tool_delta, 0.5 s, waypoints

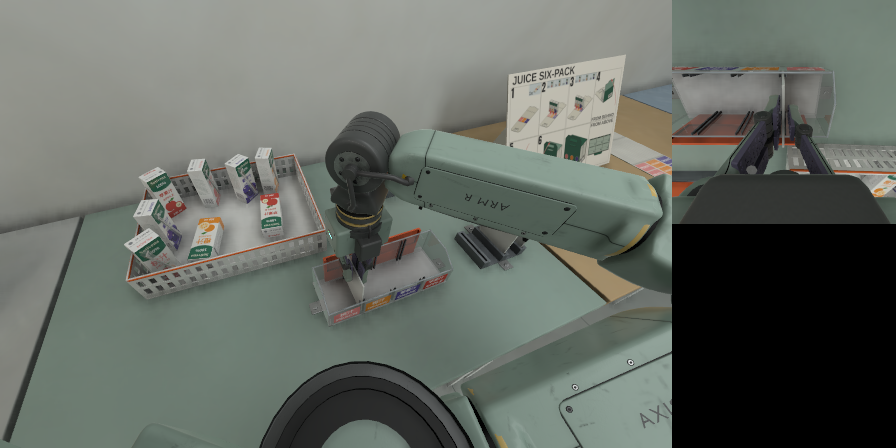R 31 414 260, 0 100 0, -93 0 -36, 9. Base. Head 15 48. Camera 1323, 0 74 67, 100 0 0

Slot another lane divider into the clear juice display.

R500498477500500500505 B500500500 E500499
